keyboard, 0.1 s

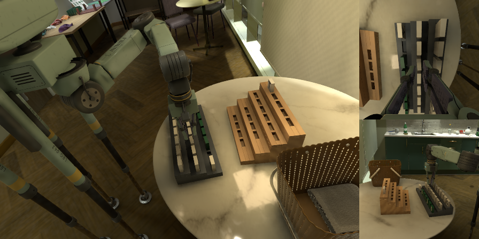R -60 475 475, 0 100 0, -99 0 -10, 17. Base. Camera 1346, -13 65 75, 98 19 0

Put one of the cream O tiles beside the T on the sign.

> d1 f1
